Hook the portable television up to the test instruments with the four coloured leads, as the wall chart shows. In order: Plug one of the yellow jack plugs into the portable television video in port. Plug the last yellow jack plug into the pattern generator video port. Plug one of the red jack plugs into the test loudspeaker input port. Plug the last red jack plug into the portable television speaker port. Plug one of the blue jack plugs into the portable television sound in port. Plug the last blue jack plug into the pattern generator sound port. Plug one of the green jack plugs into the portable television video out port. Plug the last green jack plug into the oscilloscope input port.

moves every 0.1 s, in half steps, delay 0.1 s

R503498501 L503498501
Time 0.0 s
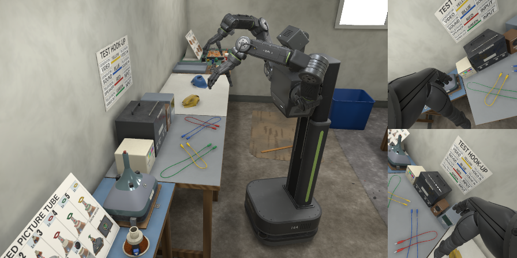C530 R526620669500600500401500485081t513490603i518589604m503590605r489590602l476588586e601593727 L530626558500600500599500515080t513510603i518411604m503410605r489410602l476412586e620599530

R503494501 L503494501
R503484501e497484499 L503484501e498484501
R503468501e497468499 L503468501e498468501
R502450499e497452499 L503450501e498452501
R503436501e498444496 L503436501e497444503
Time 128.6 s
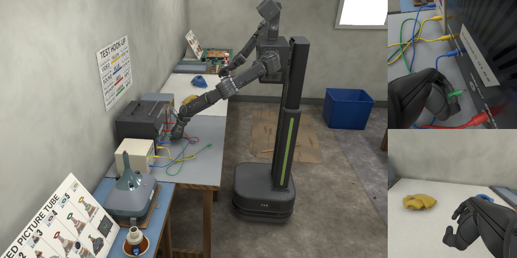C530 R550698788472588463420500560009t515524591i515554592m506537562r492533555l482532551e630608814 L463730622454570555510443581002t514472590i515452592m506463553r492464547l482465543e542643592

L499498498
L497498499
L495496498
L493496499
L490494497
L489496500
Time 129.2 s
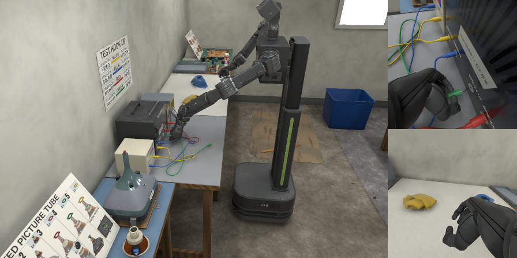C530 R550698788472588463420500560009t515524591i515554592m506537562r492533555l482532551e630608814 L462730622453570555510443581002t514472590i515452592m506463553r492464547l482465543e541643593

L489496500
L489498500
L491496499499500503500
L491496499
L494494500
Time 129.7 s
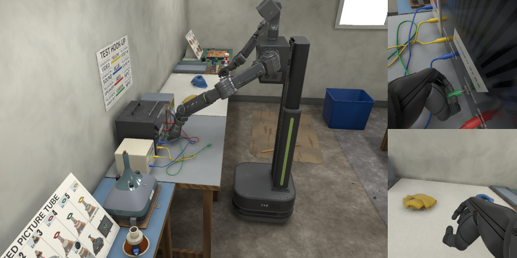C530 R550698788472588463420500560009t515524591i515554592m506537562r492533555l482532551e630608814 L459729622453570554510443582002t514472590i515452592m506463553r492464547l482465543e540643594

L494494500
L494492502
hold
hold
hold
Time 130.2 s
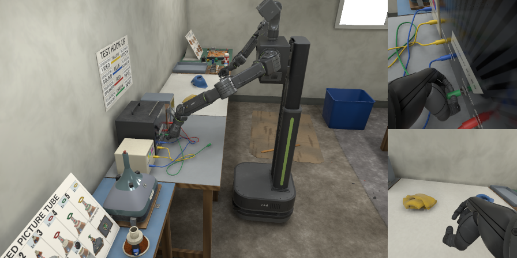C530 R550698788472588463420500560009t515524591i515554592m506537562r492533555l482532551e630608814 L458728622453570554510443582002t514472590i515452592m506463553r492464547l482465543e540643595

Lt502492497i502508496
Lt502485493i503514491m500500501r500500501l500501501
Lt503479488i504519486
L494496502t503479487i504520485r499500500
L491496506m500500499l500500499
L488496507500500500500i505521484
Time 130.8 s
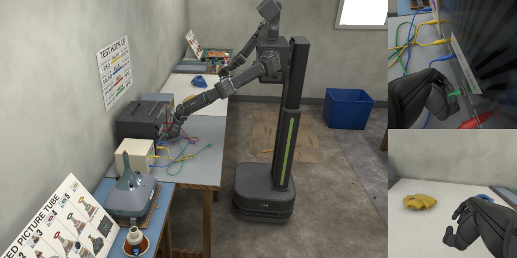C530 R550698788472588463420500560009t515524591i515554592m506537562r492533555l482532551e630608814 L458728622453570554510443582001t513471590i515452592m506463554r491464548l481466544e540643595

L486496508r500499499
L486496508
L484494509
L482494509
L480496510
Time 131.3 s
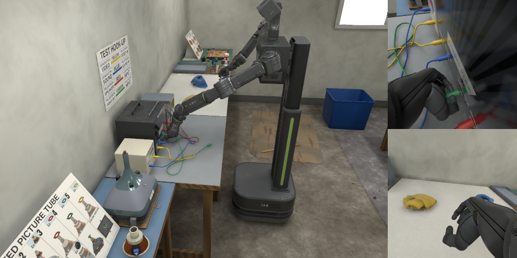C530 R550697787472588463420500560009t515524591i515554592m506537562r492533555l482532551e630608814 L456728623453570554509443582000t512470590i515451593m506463553r491464547l481465543e539644597

L485496506
L494498500
hold
hold
hold
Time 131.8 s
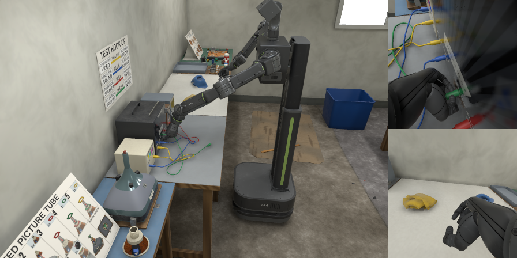C530 R550698788472588463420500560009t515524591i515554592m506537562r492533555l482532551e630608814 L455728623453570554510443582000t511470590i515451593m506463553r491464547l481465543e538645598

hold
L500498500t505483491i504519487
L504498500t505487493i504516490
L506498500t505489495i503513492
L509498501t504491496i503512493
L509496501t503492496i502510494
Lt502493497i502509495
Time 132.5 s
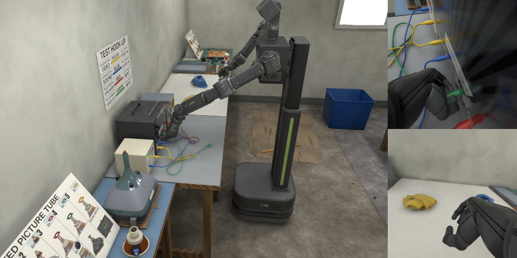C530 R550698788472588463420500560009t515524591i515554592m506537562r492533555l482532551e630608814 L456728623453570554510443582001t513471590i515452593m506463553r491464547l481465543e539644597

hold
Lt502494498i502508496
hold
L504498500i501508496
Lt501495498i500507496m500500501l500500501
L506496498t501499499i500502497m500501504r500502503l501501503
Lt500503499i499497498m500500505r500502506l501502506
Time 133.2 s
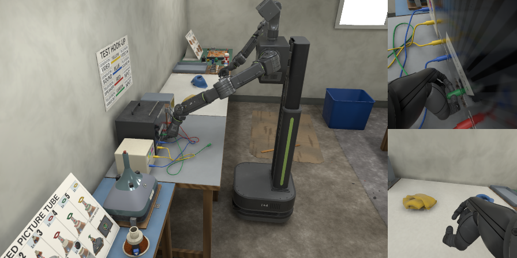C530 R550698788472588463420500560009t515524591i515554592m506537562r492533555l482532551e630608814 L456728623453570554510443582001t514471591i515451593m506463553r491464547l481465543e539644596

Lt500505500i499495499m500502507r500502507l501501504
Li499495499m500500506
Lr500501503l500500501
Lt500501500i500499500r500500502l500500501
hold
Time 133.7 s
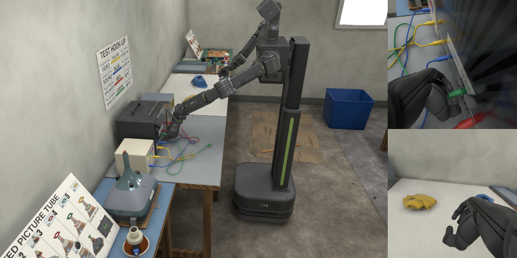C530 R550698788472588463420500560009t515524591i515554592m506537562r492533555l482532551e630608814 L456728623453570554510443582008t514475591i515446591m506464562r491466555l482467548e539644596

Ll500500501
L505496496l500500501
L507492495
L513484488500502500500l501500501
L518474482498508501500
L524466473494522500500
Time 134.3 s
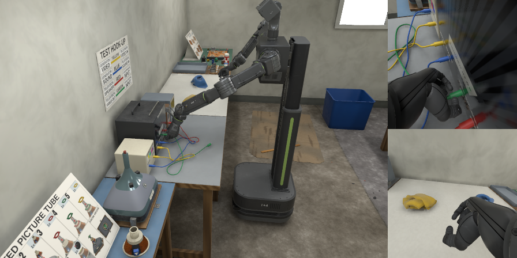C530 R550698788472588463420500560009t515524591i515554592m506537562r492533555l482532551e630608814 L458726622453570554510443582008t514476591i515446592m506463562r491466556l482467550e540642593

L530460468490536502500e526462453
L541460468486552503500
L548460470484562504500
L556466473483572505500
L564472476481574508500
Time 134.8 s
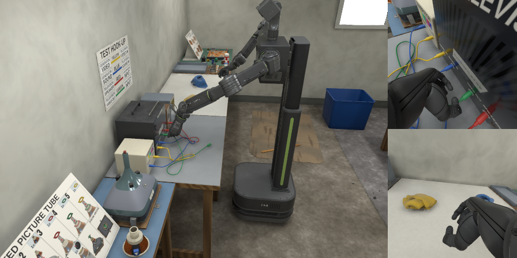C530 R550698788472588463420500560009t515524591i515554592m506537562r492533555l482532551e630608814 L464720616467573559532450580008t514476591i515446592m506463562r491466556l482467550e546636585

L567478479482576509500
L572482479483576511500
L572488479485578515500e550480458
L573494479487578516500
L572502479488576518500
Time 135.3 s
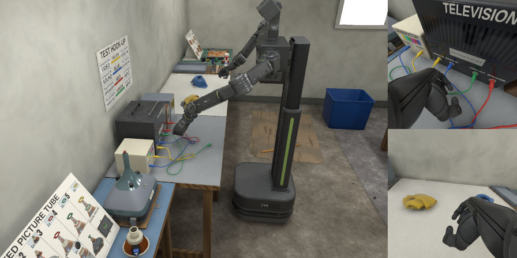C530 R550698788472588463420500560009t515524591i515554592m506537562r492533555l482532551e630608814 L480715611496581559577464553008t514476591i515446592m506463562r491466556l482467550e559631572

L572508479490576517500
L572514481492576518500
L570518482495576519500
L570522480496576521500
L568526481498576522500
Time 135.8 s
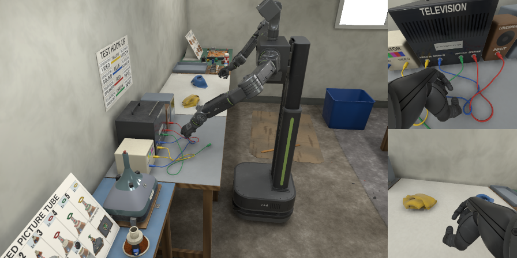C530 R550698788472588463420500560009t515524591i515554592m506537562r492533555l482532551e630608814 L493718607514585551596476512008t514476591i515446592m506463562r491466556l482467550e567632567

L566532482503576523500
L564536482505576522500
L560536484506574521500
L553534487508568520500
L544530491507556517500
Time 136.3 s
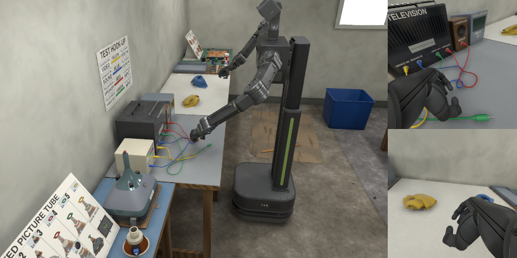C530 R550698788472588463420500560009t515524591i515554592m506537562r492533555l482532551e630608814 L508725603527587540590492456008t514476591i515446592m506463562r491466556l482467550e573640566

L534522493505542513500
L522514495503526507500
hold
hold
hold
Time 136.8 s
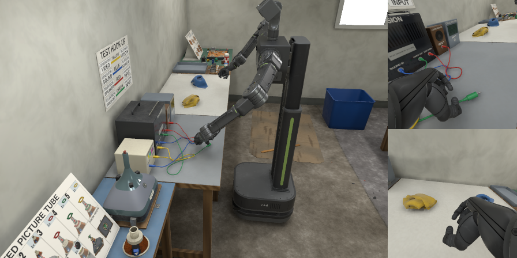C530 R550698788472588463420500560009t515524591i515554592m506537562r492533555l482532551e630608814 L513729602530588536577500436008t514476591i515446592m506463562r491466556l482467550e572643567

L502500499
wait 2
L506504504
L511508511
L519516520e510510498
L527520528e512512497
L528526532e513514499
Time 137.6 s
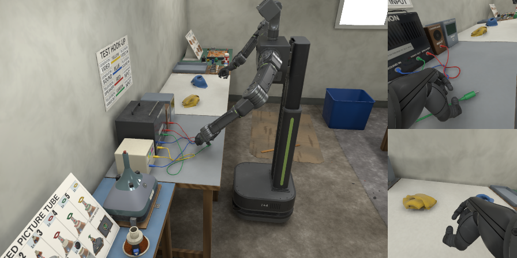C530 R550698788472588463420500560009t515524591i515554592m506537562r492533555l482532551e630608814 L515731604530588536577500436008t514476591i515446592m506463562r491466556l482467550e573644567

L527526530e509514501
L520528522498500501500e506518504
L514526514e504520505
L507522508e502520506
L504516505
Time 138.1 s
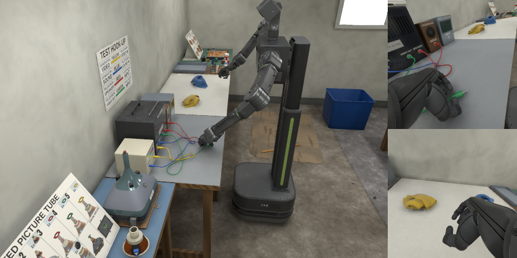C530 R550698788472588463420500560009t515524591i515554592m506537562r492533555l482532551e630608814 L519736608530588535577500436008t514476591i515446592m506463562r491466556l482467550e575647567

L503510503
hold
hold
hold
L502498499t500498500i500503500
Lt500495500i500505500
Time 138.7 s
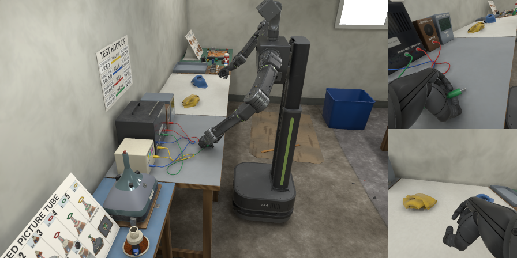C530 R550698788472588463420500560009t515524591i515554592m506537562r492533555l482532551e630608814 L520738609530589535577499436008t514475590i515446592m506463562r491466556l482467550e575649568

hold
Li501505500
Lt500503500i500501500
Lt501500498i501503498r500500499
Lt501497497i501505497m500500497r500500497l500500498
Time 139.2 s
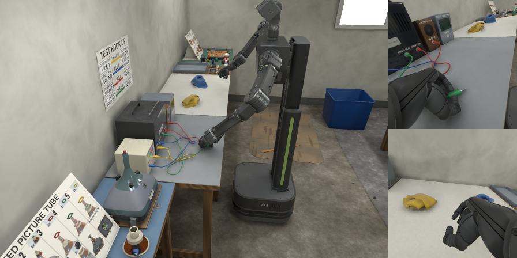C530 R550698788472588463420500560009t515524591i515554592m506537562r492533555l482532551e630608814 L520738609530589535577499436004t514474591i515451592m506463562r491466556l482467550e575649568

Li501505497
Lt500495498i501505498
L502504499t500495499i501505498m500500497r500500498l501500498
L502506499r500500498
L501506502m500500497r500500498l501500498
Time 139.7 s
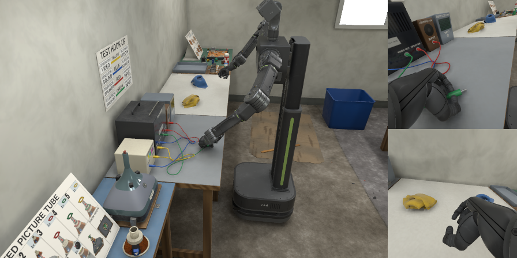C530 R550698788472588463420500560009t515524591i515554592m506537562r492533555l482532551e630608814 L520739609530589535577499436002t515472590i516452591m506463557r492466552l483467547e575649568

Lt500494498i500505498m500500497r500500498l500500498
hold
L502504499m500500498r500500498l500500498
hold
hold
L503500501m500499499r500499498l500499499
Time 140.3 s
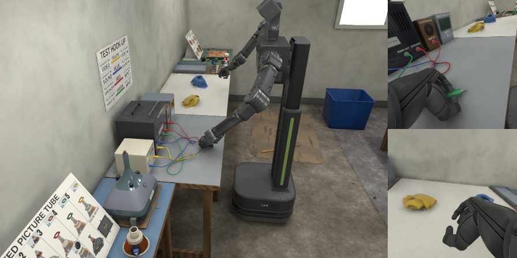C530 R550698788472588463420500560009t515524591i515554592m506537562r492533555l482532551e630608814 L520739609530589535577500436002t515472590i515453591m506463554r492466549l482467544e575649568

L503492501
L501476502499492498500
L500458504498482494500
L493438516495466487500
L487428531492454481500
L477430550492446480500
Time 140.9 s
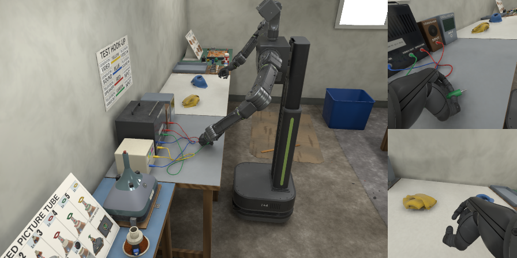C530 R550698787472588463420500560009t515524591i515554592m506537562r492533555l482532551e630608814 L519732610530588537584494445002t514472590i515452592m506462553r492466548l482466543e577642565

L469436567494442479500
L463442580497440477500
L458448588499440477500
L456454594499438477500
L450458600499434477500
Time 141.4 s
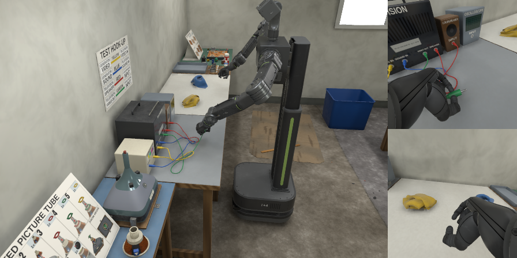C530 R550698788472588463420500560009t515524591i515554592m506537562r492533555l482532551e630608814 L513721623529585543595479479002t514472590i515452592m506462553r492466548l482466543e574637565

L444464607501428476500
L440472613505424476500
L442480617509424475500e416542564
L443490619512424476500e414546576
L444500618514424475500e415548589
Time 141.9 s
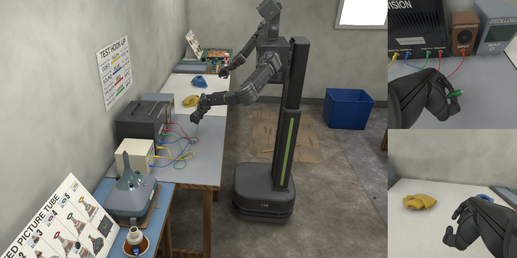C530 R550698788472589463420500560009t515524591i515554592m506537562r492533555l482532551e630608814 L501714648518579558587459528002t514472590i515452592m506462553r492466548l482466543e557644576

L447512619517426478500
L449522618520426479500
L451534617522426480500
L450540615526424483500
L451550608526424485500i501507497r500499499l500499499e465564620
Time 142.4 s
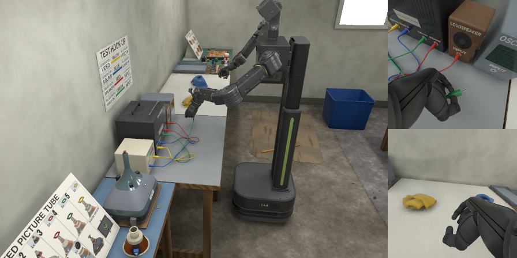C530 R550698788472588463420500560009t515524591i515554592m506537562r492533555l482532551e630608814 L490716671499571571559443558002t514472590i515452592m506462553r492466548l482466543e546654593

L453554601528426489500e476560620
L452554584527430491500e490560612
L453548565524436495500e506562604
L455538538520448496500e513556585
L461528520514460497500e516544567
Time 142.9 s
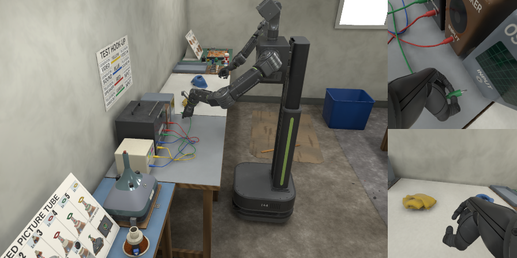C530 R550698788472588463420500560009t515524591i515554592m506537562r492533555l482532551e630608814 L478726691467559574521428566002t514472590i515453592m506462553r492465547l482465542e541666616

L472516505508476499500e514530544
L482510499e509520529
hold
L497502497
hold
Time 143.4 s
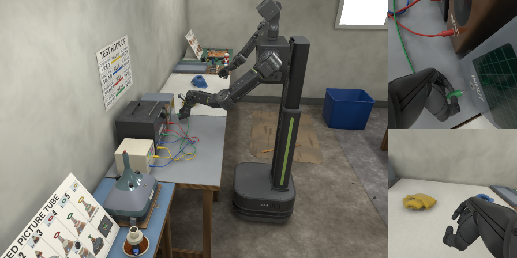C530 R550698788472588463420500560009t515524591i515554592m506537562r492533555l482532551e630608814 L472730694455555571508424564002t514472590i515453592m506462553r492465547l482465542e544672625

hold
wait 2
L501498497
L497498497502498499500e503504507
L494498496e504508509
L491498495e505508513
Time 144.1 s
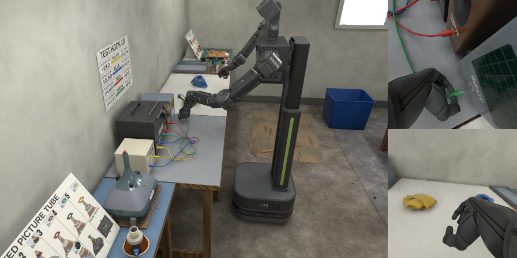C530 R550698788472588463420500560009t515524591i515554592m506537562r492533555l482532551e630608814 L471730694455554571508423564002t514472590i515453592m506462553r492465547l482465542e544673626

L491500493e503506512
L490498496
L490498497
L491496499
L493496499
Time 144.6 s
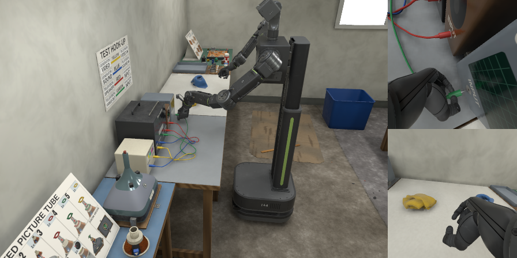C530 R550698788472588463420500560009t515524591i515554592m506537562r492533555l482532551e630608814 L469729693455554571507423564002t514472590i515453592m506462553r492465547l482465542e545673628

L495494498
L495492498
L496490500
hold
hold
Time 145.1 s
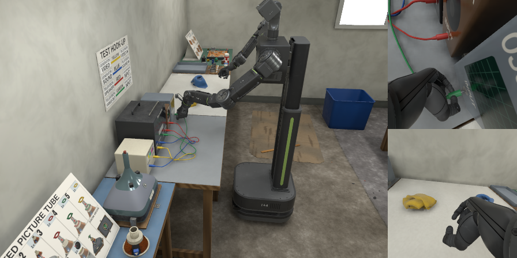C530 R550698788472588463420500560009t515524591i515554592m506537562r492533555l482532551e630608814 L467728693455554571507423564002t514472590i515453592m506462553r492465547l482465542e544673628

hold
hold
Lt502490496i502510495r499499501l500500501
Lt503483491i504516489m500500501
L497496499t504478487i505520485
L494496500i505520484m499500500
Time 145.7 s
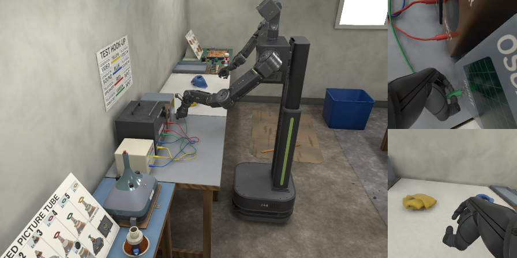C530 R550698788472588463420500560009t515524591i515554592m506537562r492533555l482532551e630608814 L467728693455554571507423564001t514471590i515452592m506462553r491464548l482465543e544673628

L490496502i505521484m500500499r500500499
L487494505
L485494506t504478486
L485492506
L483492507
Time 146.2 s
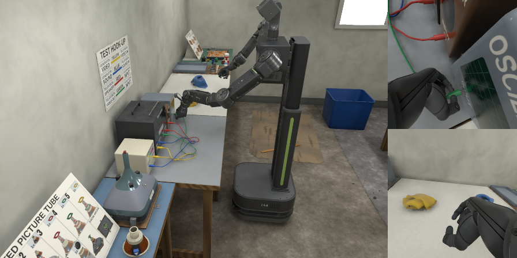C530 R550698788472588463420500560009t515524591i515554592m506537562r492533555l482532551e630608814 L466728694455555571507423564001t513470590i515452593m506462553r491464547l481465543e543672630

L481494506
L480494504
L487496501
L495498498
hold
